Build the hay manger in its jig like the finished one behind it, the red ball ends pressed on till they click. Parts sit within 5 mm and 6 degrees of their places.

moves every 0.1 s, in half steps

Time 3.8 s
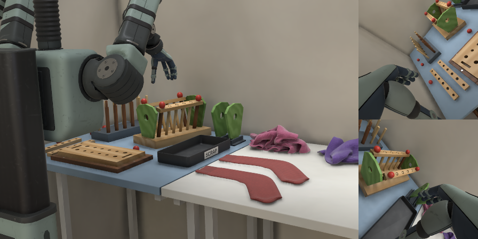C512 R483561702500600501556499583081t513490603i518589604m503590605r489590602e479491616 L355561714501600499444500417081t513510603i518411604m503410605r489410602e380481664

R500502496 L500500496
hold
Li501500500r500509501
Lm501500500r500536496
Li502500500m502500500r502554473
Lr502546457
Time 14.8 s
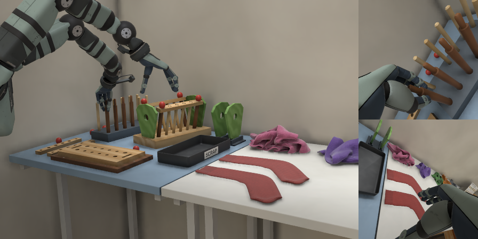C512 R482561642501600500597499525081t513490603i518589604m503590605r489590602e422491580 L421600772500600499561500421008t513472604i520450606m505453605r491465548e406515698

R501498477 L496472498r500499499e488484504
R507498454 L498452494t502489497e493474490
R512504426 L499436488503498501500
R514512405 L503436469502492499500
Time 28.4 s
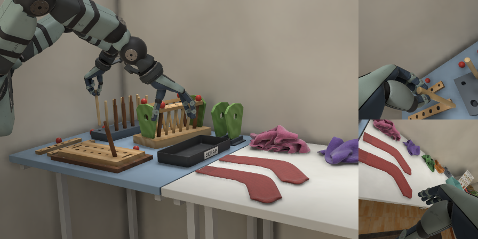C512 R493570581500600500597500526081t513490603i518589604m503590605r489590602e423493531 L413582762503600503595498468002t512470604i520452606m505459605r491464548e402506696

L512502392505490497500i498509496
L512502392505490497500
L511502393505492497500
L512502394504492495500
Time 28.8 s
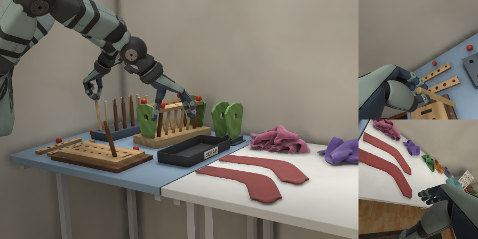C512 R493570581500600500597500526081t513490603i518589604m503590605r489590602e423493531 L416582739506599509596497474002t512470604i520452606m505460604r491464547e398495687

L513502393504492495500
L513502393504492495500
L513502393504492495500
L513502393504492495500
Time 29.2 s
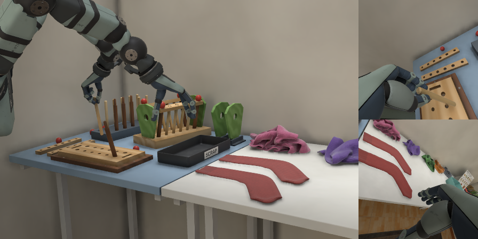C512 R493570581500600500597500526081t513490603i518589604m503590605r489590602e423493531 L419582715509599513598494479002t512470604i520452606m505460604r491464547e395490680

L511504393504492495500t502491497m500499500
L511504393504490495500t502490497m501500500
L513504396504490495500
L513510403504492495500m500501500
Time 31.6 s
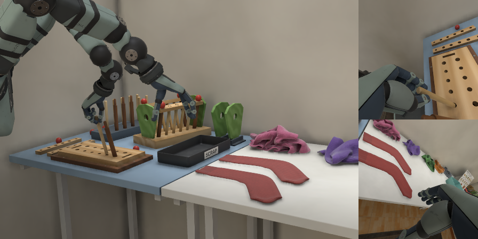C512 R493570581500600500597500526081t513490603i518589604m503590605r489590602e423493531 L425592682513596526599490489002t512470604i520452606m505459605r491464548e403495672

hold
hold
hold
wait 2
L497504499
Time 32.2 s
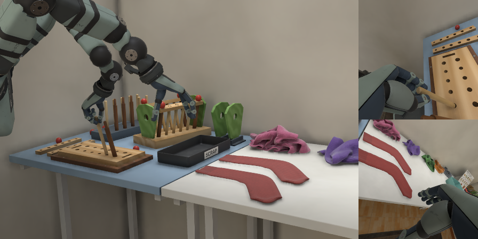C512 R493570581500600500597500526081t513490603i518589604m503590605r489590602e423493531 L425592682513596527599490489002t512470604i520452606m505459605r491464548e404495672

L498506501
L497508502
L498512504
L499512503
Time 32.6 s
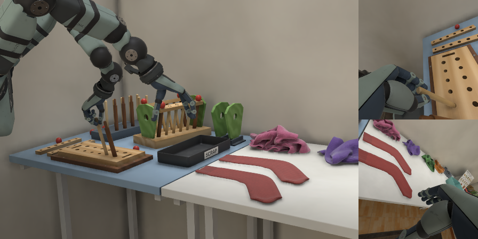C512 R493570581500600500597500526081t513490603i518589604m503590605r489590602e423493531 L425594682513596527599490489002t512470604i520452606m505459605r491464548e404496672

L499512503
L499512503501500502500
L499512503
L499512503
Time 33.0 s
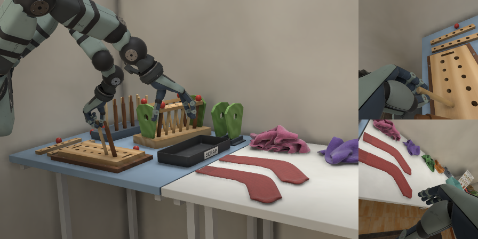C512 R493570581500600500597500526081t513490603i518589604m503590605r489590602e423493531 L426596682512596527599491489002t512470604i520452606m505459605r491464548e406498672

L498512501
L497512502
L499512503
L499512503
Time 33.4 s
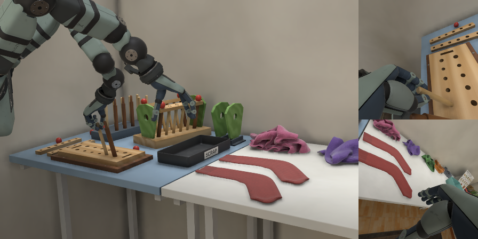C512 R493570581500600500597500526081t513490603i518589604m503590605r489590602e423493531 L426598683512596527599491489002t512470604i520452606m505459605r491464548e407499672

L499510503
hold
L497502499t502493498
Lt502492498
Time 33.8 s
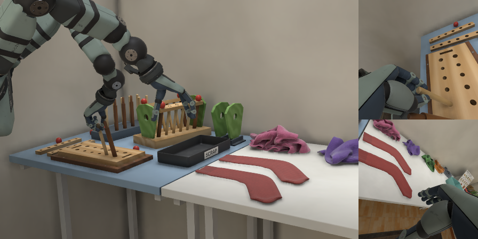C512 R493570580500600500597500526081t513490603i518589604m503590605r489590602e423493531 L426599683512595527599491489002t512470604i520452606m505459604r491464548e408500672

Li499509497r500500499
hold
hold
hold
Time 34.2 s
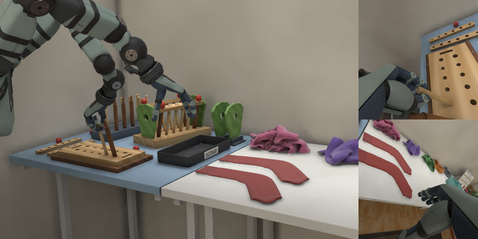C512 R493570581500600500597500526081t513490603i518589604m503590605r489590602e423493531 L426599683512595527599491489002t512470604i521452606m505459605r491464547e408500672

L497500502t501495498i498505498
Lt500499500i499501500
L498500501t500501500i500499500
L497498499m500499500
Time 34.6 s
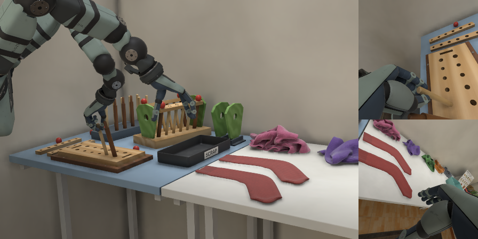C512 R493570581500600500597500526081t513490603i518589604m503590605r489590602e423493531 L426599683512596527599491489004t512471605i521451606m505459605r491464547e408500672

L496488498t500501500i500499500m500498500
L494476495t500501500
L492460491t500504500i500496500m500495500
L489448495t500507500i500493499m500489500r500501503
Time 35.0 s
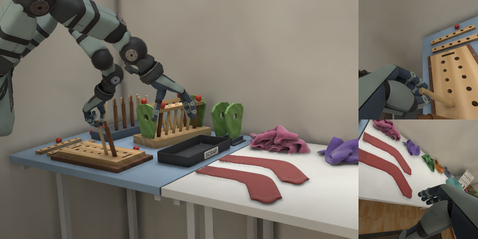C512 R493570581500600500597500526081t513490603i518589604m503590605r489590602e423493531 L426595682512595527599491489006t512472605i521450606m505457605r491464547e405496671

L488444518498504501500t500509500i499491499m500485501r500501504
L487448548496510505500t501511500i499490500m500485501r500501504
L487468580496514508500t501510500i499491500m500488501r500501505
L489490600496516508500t500506500m500493500r500501504
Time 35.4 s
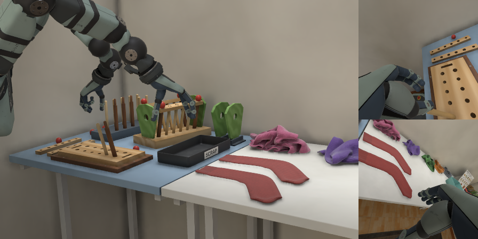C512 R493570580500600500597500526081t513490603i518589604m503590605r489590602e423493531 L423583691511596524598493483032t513484605i520439606m505440606r492465552e398489671

L493500609495516506500t500502500
L492502611495516506500r500500502
L490500609495518506500m500499500
L489500607495518506500
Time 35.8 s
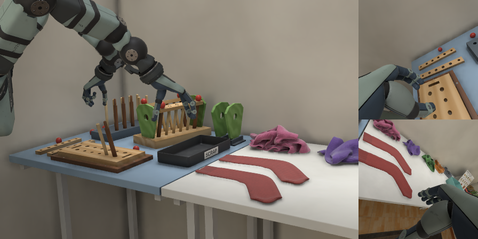C512 R493570581500600500597500526081t513490603i518589604m503590605r489590602e423493531 L422582714508598518596497471037t513486605i520436605m505436605r492466555e398491676

L492500608495518506500
L492500608495518506500
L492500608495518506500
L491500606495518506500
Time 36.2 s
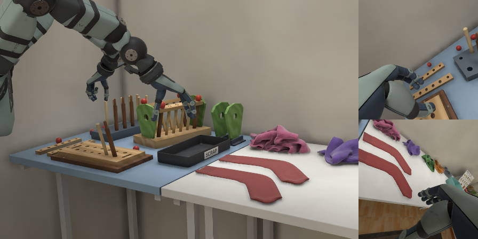C512 R493570581500600500597500526081t513490603i518589604m503590605r489590602e423493531 L421582738506599512591500459038t513486605i520436605m505436605r492466555e401496683

L491500606493518505500
L491500606493518505500
L491500606493518505500
L491500606493518505500
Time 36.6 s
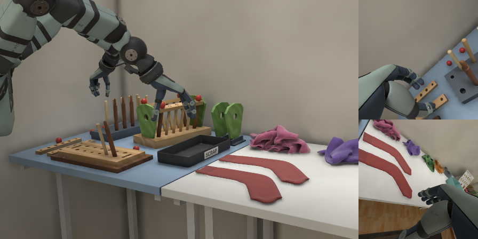C512 R493570581500600500597500526081t513490603i518589604m503590605r489590602e423493530 L419582761503600506585501447038t513486605i520436605m505436605r492466555e403505693

L491500606495518503500
L493502605495518503500
L492508598495516503500
L493518585494514502500
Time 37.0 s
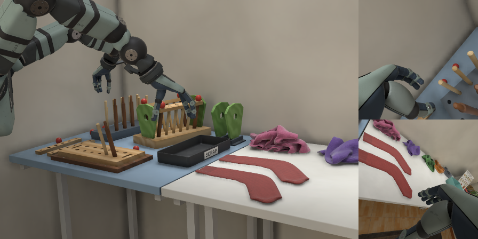C512 R493570581500600500597500526081t513490603i518589604m503590605r489590602e423493530 L418583784500600501577500437038t513486605i520436605m505436605r492466555e403520705

L497532551
L498538518500504500500
L500524500
hold
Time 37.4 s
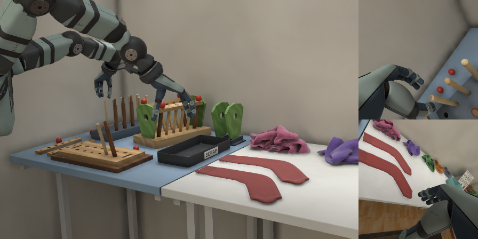C512 R493570581500600500597500526081t513490603i518589604m503590605r489590602e423493530 L417589792499600498575500433038t513486605i520436605m505436605r492466555e402530711

L497500495
hold
hold
hold
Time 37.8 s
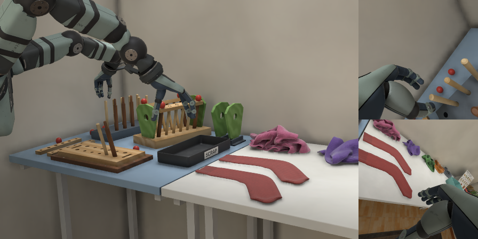C512 R493570581500600500597500526081t513490603i518589604m503590605r489590602e423493530 L417589792499600499575500433038t513486605i520436605m505436605r492466555e402529711

hold
L498500494
L497498492
L498498494
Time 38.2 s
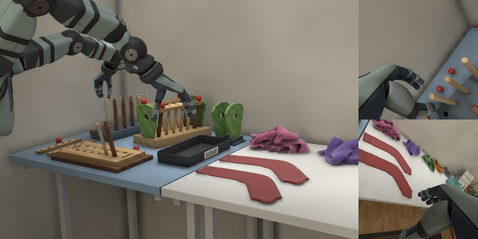C512 R493570581500600500597500526081t513490603i518589604m503590605r489590602e423493531 L417589791499600499575500433038t513486605i520436605m505436605r492466555e402529710

hold
hold
L498518497502500499500t500498500i500502500m500502500
L498538497t500495500i500505500m500505500
L498546497t500495500i500505500m500505500
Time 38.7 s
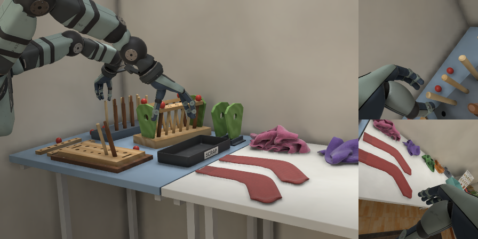C512 R493570581500600500597500526081t513490603i518589604m503590605r489590602e423493531 L417593791500600499575500433034t513484605i520437605m505438605r492466555e402530710

L499542498t500495500i500505500m500505500
L496524498t500495500i500506500m500505500
Lt500495500i500506500m500505500
L498500497t500495500i500506500m500505500
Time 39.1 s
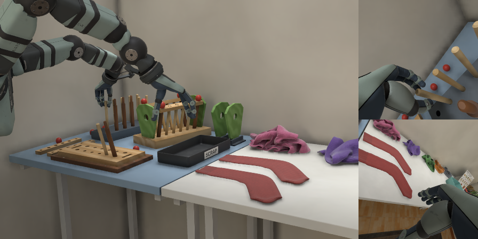C512 R493570581500600500597500526081t513490603i518589604m503590605r489590602e423493531 L417599791500600499575500433022t513479605i520444606m505444605r492466555e402533711

Lt500495500i500506500m500505500
Lt500495500i500506500m500505500
Lt500495500i500506500m500506500
Lt500495500i500506500m500506500
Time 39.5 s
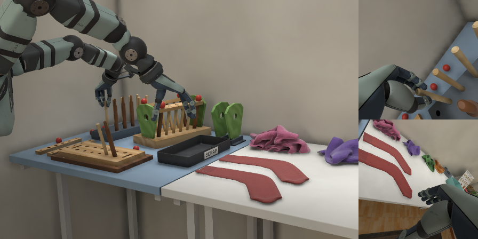C512 R493570581500600500597500526081t513490603i518589604m503590605r489590602e423493531 L418599791500600499575500433012t513474605i520450606m505449606r492466555e402533711

Lt500494500i500506500m500506500
Lt500499499m500502499
Lt500494498i499503498m500502498r500500499
Lt500492497m500503498r500500497
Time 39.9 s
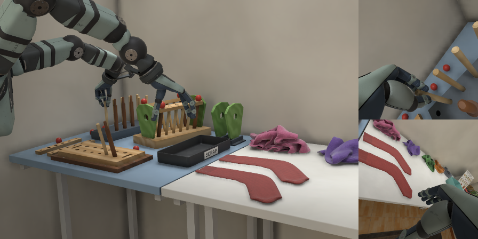C512 R493570581500600500597500526081t513490603i518589604m503590605r489590602e423493531 L417599791500600499575500433006t513472605i520455606m505453606r492466555e402533711

Lm500504499
Lt501493498
Li500503500r500500498
L498496497t501493498i500504499
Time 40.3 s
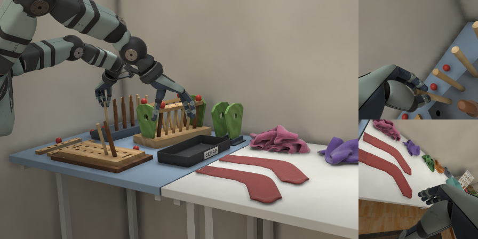C512 R493570581500600500597500526081t513490603i518589604m503590605r489590602e423493531 L417599791500600499575500433005t513471604i520454605m505452606r492466552e402533711

L498480497t500491498m500505497r500500498
L498462497r500500498
L498446494r500500498
L497438485502498499500r500499498
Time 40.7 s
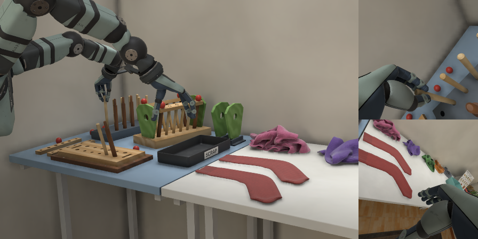C512 R493570581500600500597500526081t513490603i518589604m503590605r489590602e423493531 L417593791500600499575500433004t513471605i520456605m506453606r492466550e402529710

L497446453503492498500t500490497m499506498
L497462419505486497500r500499499
L497480397505484497500t501490497i499504499m499506497r500499499
L497492390505482497500t501489496m500507496r500499498
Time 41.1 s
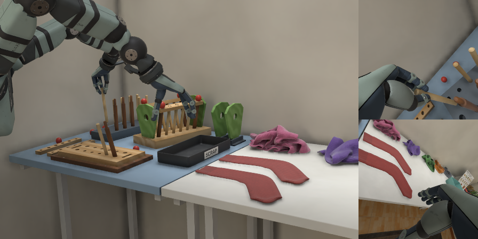C512 R493570581500600500597500526081t513490603i518589604m503590605r489590602e423493531 L418583779502600502579500439003t513470605i520456605m505452606r492465549e402512701

L496500389504480495500e497438443
L495502391504480495500
L495502391504482495500
L497502390504482495500
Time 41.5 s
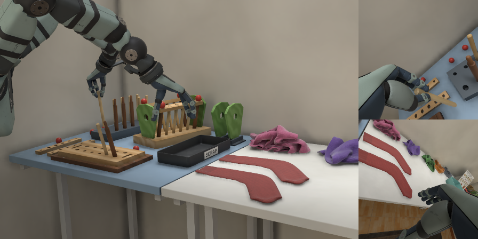C512 R493570581500600500597500526081t513490603i518589604m503590605r489590602e423493531 L417582752506600507588499452003t514469604i521456605m505452606r492464547e400499690

L496502389504480495500
L497502390504480495500
L498502389504482495500
L497504390503482493500
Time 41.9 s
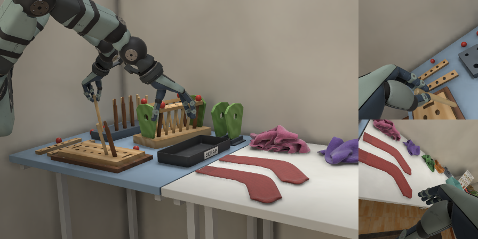C512 R493570581500600500597500526081t513490603i518589604m503590605r489590602e423493531 L417582728508599512593497464003t514469604i521456605m505452606r492464547e396491683

L497502390503480493500
L498502392503480493500
L498502392503482493500
L496504393503482493500
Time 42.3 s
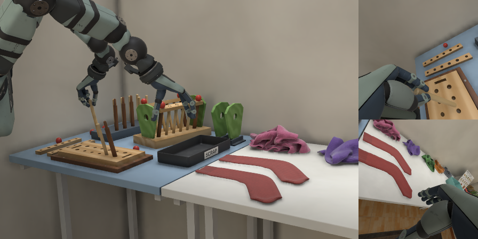C512 R493570581500600500597500526081t513490603i518589604m503590605r489590602e423493531 L417582705511598517597493477003t514469604i521456605m505452606r492464547e392487679

L497512397503482493500
L499520411501484494500
L502534450499488496500
L504542488
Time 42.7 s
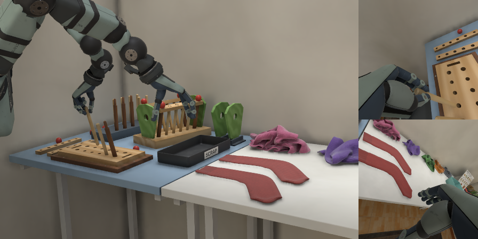C512 R493570580500600500597500526081t513490603i518589604m503590605r489590602e423493531 L417586687513597520599489488003t514469604i521456605m505452606r492464547e394488678

L502528503
L499510503
hold
hold
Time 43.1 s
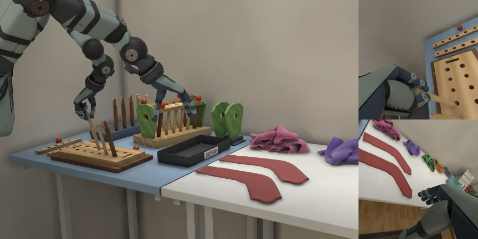C512 R493570581500600500597500526081t513490603i518589604m503590605r489590602e423493531 L418589687513597520599489489003t514469604i521456605m505452606r492464547e396490679

hold
hold
L498504504
L499504506
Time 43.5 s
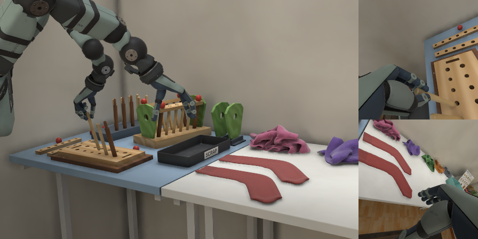C512 R493570581500600500597500526081t513490603i518589604m503590605r489590602e423493531 L418589687513597520599489489003t514469604i521456605m505452606r492464547e396490679

hold
hold
hold
L496508501501500502500
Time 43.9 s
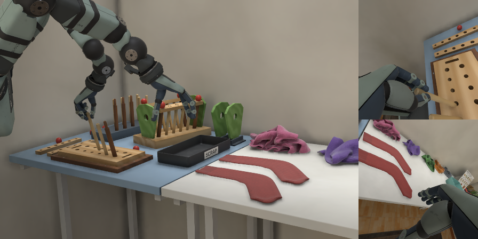C512 R493570581500600500597500526081t513490603i518589604m503590605r489590602e423493531 L418590687513597520599489489003t514469604i521456605m505452606r492464547e396490680

L497514502502500503500
L499516503503498505500
L500514500
L500508500501500502500
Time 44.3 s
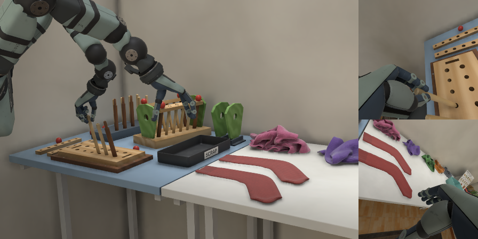C512 R493570581500600500597500526081t513490603i518589604m503590605r489590602e423493531 L418592688510597522599492489003t514469604i521456605m505452606r492464547e399493678

L497504499
L496502501
hold
hold
L498504501
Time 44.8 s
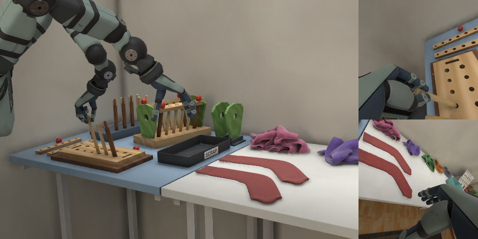C512 R493570581500600500597500526081t513490603i518589604m503590605r489590602e423493531 L418592688510597522599492489003t514469604i521456605m505452606r492464547e399493678

L499506503
L499508503
L499512503
L499512503
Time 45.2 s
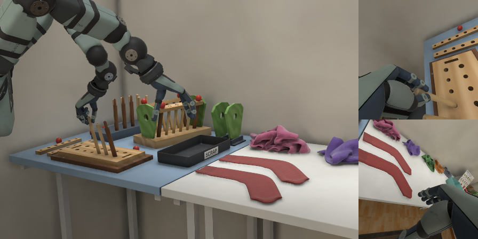C512 R493570581500600500597500526081t513490603i518589604m503590605r489590602e423493531 L418594688510597522599492489003t514469604i521456605m505452606r492464547e400494678

L499512503
L498512501
L498512501
L499512503
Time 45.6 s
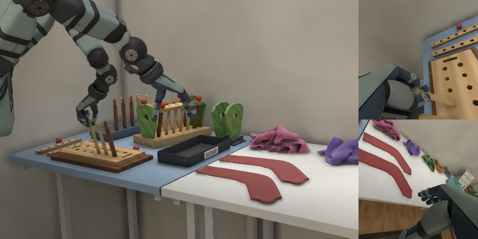C512 R493570581500600500597500526081t513490603i518589604m503590605r489590602e423493531 L418596689510597522599492489003t514469604i521456605m505452606r492464547e402495679

L499512503
L499512503
L497512502
L497512502
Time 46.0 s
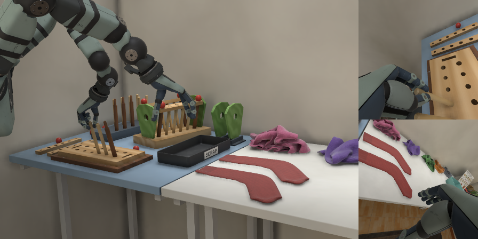C512 R493570581500600500597500526081t513490603i518589604m503590605r489590602e423493531 L419598689510597522599492489003t514469604i521456605m505452606r492464547e403497679

L498510501
Lt499490497i498504498
L497502499
hold
